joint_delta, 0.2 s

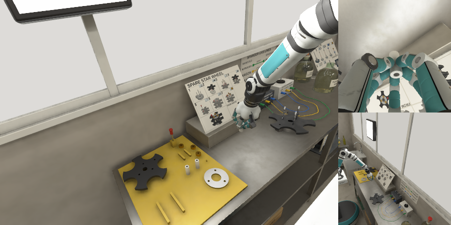R joints 22 17 121 3 23 -17, 546 -189 980, 31 -10 -95, 94 -10 32, 14, tips 0 -15 146, 16 -5 146, 10 14 146, -8 11 147, -13 -4 146. Torso joints 701. Base. Camera 105 424 1489, 78 -39 -48, -52 -84 -16

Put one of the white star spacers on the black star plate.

R553501479484517514486t500511494i484504491m491490493r509488491l514505492 B500500500
